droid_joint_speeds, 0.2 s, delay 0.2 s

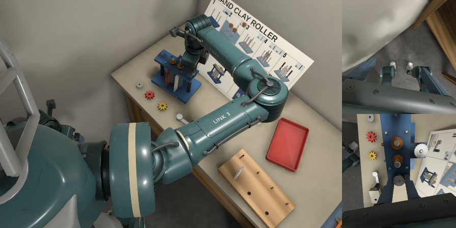R joints 90 67 -101 93 -91 79 -33, 461 -398 159, 0 -1 -100, 86 -51 0, 27. L joints -1 9 -41 122 1 -106 30, 295 62 22, 17 -3 -98, -21 -98 -1, 110. Torso joints 414. Base. Camera -110 -255 981, 44 -6 -89, -8 -100 3

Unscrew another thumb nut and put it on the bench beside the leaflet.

[-0.06, 0.01, 0.08, 0.02, -0.03, 0.02, -2.05, 0.80, 0.00, 0.00, 0.00, 0.00, 0.00, 0.00, 0.00, 0.00, 0.000, 0.000, 0.000, 0.00]
